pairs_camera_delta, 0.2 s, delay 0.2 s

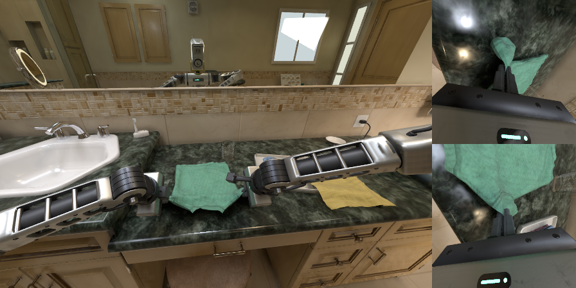R 104 172 526, -16 49 86, -11 -87 48, 2. L -175 186 502, 5 48 88, -7 -87 48, 2. Base. Head -4 28. Camera 462, 0 -88 -47

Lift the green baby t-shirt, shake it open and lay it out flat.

R: position x=+2 y=+18 z=-5 rotation rx=+1.9 ry=-0.3 rz=+0.4 grip=-2 | L: position x=+1 y=+18 z=-4 rotation rx=+1.9 ry=+0.0 rz=+0.0 grip=-2 | base forward=+0 left=+0 turn_left=+0.0
